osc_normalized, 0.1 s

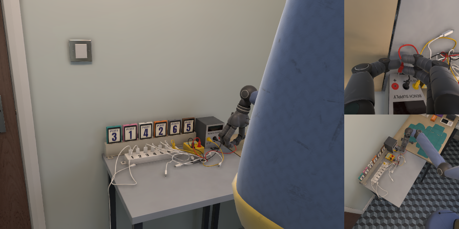R 753 -741 39, 17 15 -97, 14 98 17, 0, tips 0 -13 158, 15 7 158, -15 12 158. Base. Camera 47 349 602, 67 -67 -31, -69 -72 4

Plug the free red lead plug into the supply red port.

[0.046, -0.019, -0.009, 0.000, 0.000, 0.000, 1.00, 0.000, 0.000, 0.000, 0.000, 0.000, 0.000, 0.000, 0.000, 0.000, 0.000, 0.000, 0.000]
